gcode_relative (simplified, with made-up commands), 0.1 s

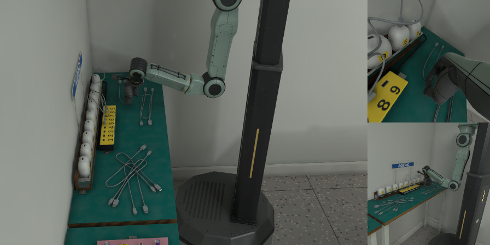R 491 23 23, 10 13 -99, 30 -95 -10, 0, tips 22 48 129, 25 63 131, 8 54 76, -13 52 68. Base. Camera -9 1732 1114, 11 -82 -56, -99 -16 4

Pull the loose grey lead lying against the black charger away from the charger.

G91 G1 X-14.7 Y2.2 Z-4.2 A-0.5 B0.3 C2.3 S0.2
M100 (thumb) 0.2 1.0 -1.0
M100 (index) 0.3 -2.1 -0.1
